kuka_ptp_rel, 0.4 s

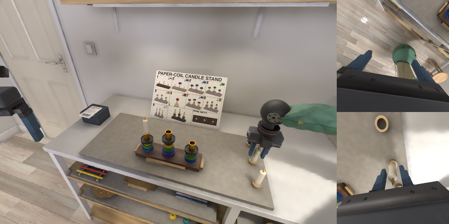R joints 102 74 -111 127 -94 80 -107, 584 -387 79, 0 0 -100, -35 -94 0, 35. L joints 124 81 -98 140 -67 102 -119, 447 362 327, 0 0 -100, 0 -100 0, 110. Torso joints 606. Camera 147 -4 585, 83 -3 -55, -4 -100 0

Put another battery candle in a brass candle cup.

R: PTP_REL {A1 -0.53, A2 -0.09, A3 -0.18, A4 -0.11, A5 -0.51, A6 -0.49, A7 0.06}
